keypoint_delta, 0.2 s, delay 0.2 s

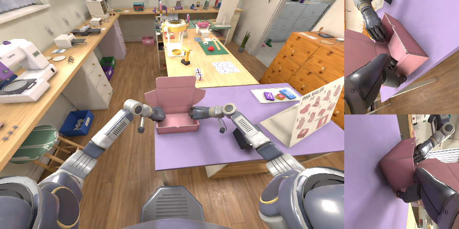R 139 597 465, -23 76 60, -97 -13 -21, 5, tips 15 34 125, 21 54 125, 4 54 125, -12 54 122, -27 57 109. L -91 598 431, -13 92 38, -99 -9 -13, 5, tips 15 -37 124, 20 -56 126, 4 -57 124, -13 -58 121, -28 -55 109. Base. Head -2 51. Camera 1426, 0 78 62, 100 0 0

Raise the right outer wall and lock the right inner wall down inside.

R500501500505500502495499500t500498500i500502500m500502500r500502500l500502500 L499501500496499500505500501t500501500i500499500m500499500r500499500l500499500 B500500500
